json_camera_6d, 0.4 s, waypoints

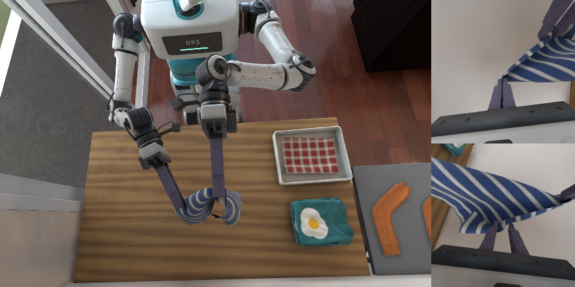R -98 161 627, 46 88 -13, 1 -15 -99, 30. L 7 98 480, 5 99 -14, 6 13 99, 2. Base. Camera 1899, -7 -30 -95
{"right": {"position": [-0.098, 0.161, 0.627], "rotation": [0.889, -0.452, 0.078, 0.012, -0.147, -0.989], "gripper": 0.030}, "left": {"position": [0.007, 0.098, 0.480], "rotation": [-0.997, 0.057, 0.053, 0.061, 0.134, 0.989], "gripper": 0.002}, "base": [0.000, 0.000, 0.000]}

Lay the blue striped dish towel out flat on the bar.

{"right": {"position": [-0.101, 0.156, 0.629], "rotation": [0.889, -0.451, 0.078, 0.012, -0.148, -0.989], "gripper": 0.030}, "left": {"position": [0.007, 0.098, 0.480], "rotation": [-0.997, 0.057, 0.054, 0.061, 0.135, 0.989], "gripper": 0.003}, "base": [0.000, 0.000, 0.000]}
